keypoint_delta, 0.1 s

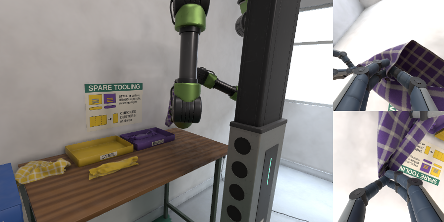R 78 70 1261, -63 32 70, -56 44 -70, 0, tips 0 -7 145, 12 2 147, -12 3 146. L 94 219 1249, 15 -41 90, -20 88 44, 0, tips 0 5 145, 12 -6 148, -12 -4 147. Base. Camera 1344, 1 21 98, 100 -4 0

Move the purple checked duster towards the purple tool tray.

R500503500501507500503508500t500525485i500480489m500480489 L492479480503537510509536516t500474484i500524487m500522488 B500500500
